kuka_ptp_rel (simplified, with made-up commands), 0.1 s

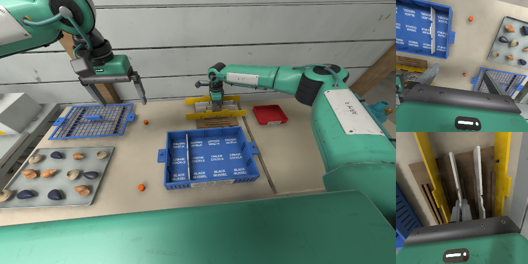R joints 90 24 -105 72 -85 77 -43, 703 -149 51, -1 0 -100, 100 0 -1, 4. L joints 116 47 -92 118 -67 97 -109, 465 189 315, 0 0 -100, 0 100 0, 110. Torso joints 587. Base. Camera 128 -7 572, 61 -6 -79, -9 -100 0

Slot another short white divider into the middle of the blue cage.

R: PTP_REL {A1 1.02, A2 0.38, A3 0.41, A4 0.68, A5 0.48, A6 1.02, A7 0.20}
R: GRIP(0.0)
